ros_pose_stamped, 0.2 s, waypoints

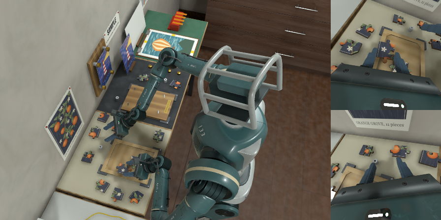R 577 -31 61, 69 36 -62, 46 -89 -1, 58. L 415 112 53, 79 8 -61, 10 -99 1, 48. Base. Camera 106 626 1391, 14 -55 -83, -96 -28 2
right_pose: {position: {x: 0.5773, y: -0.0310, z: 0.0606}, orientation: {x: -0.876, y: -0.211, z: -0.422, w: 0.105}}
right_gripper: {position: 0.0581}
left_pose: {position: {x: 0.4153, y: 0.1117, z: 0.0531}, orientation: {x: -0.897, y: -0.047, z: -0.439, w: 0.019}}
left_gripper: {position: 0.0481}
base: {forward: 0.0000, left: 0.0000, turn_left: 0.000}

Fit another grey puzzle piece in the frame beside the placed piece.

right_pose: {position: {x: 0.6117, y: -0.0436, z: 0.0546}, orientation: {x: -0.894, y: -0.110, z: -0.431, w: 0.056}}
left_pose: {position: {x: 0.3878, y: 0.1010, z: 0.0451}, orientation: {x: -0.898, y: -0.011, z: -0.439, w: 0.002}}
left_gripper: {position: 0.0403}
base: {forward: -0.0002, left: 0.0000, turn_left: 0.000}
